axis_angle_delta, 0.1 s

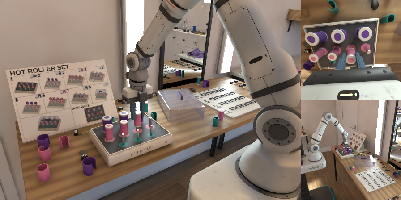R 526 128 117, 0 1 -100, -3 -100 -1, 28. Base. Camera -124 524 533, 74 -52 -41, -56 -83 3

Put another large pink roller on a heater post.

position: 0.0 0.0 -1.8; gripper: 1.8
